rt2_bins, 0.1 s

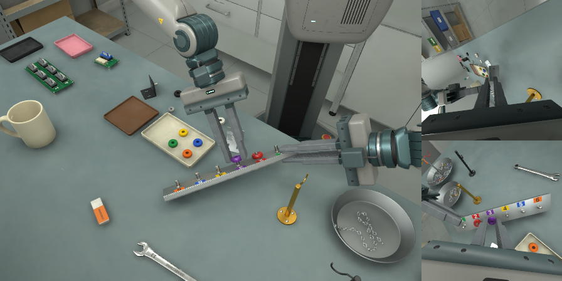R 602 -270 77, 43 37 -82, 6 -92 -38, 23. L 593 -158 82, -26 -82 -51, 50 34 -80, 11. Camera 1026 -280 617, -65 -7 -76, -10 99 0

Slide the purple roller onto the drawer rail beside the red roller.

0 129 129 127 128 128 128 254 128 128 128 128 128 128 255
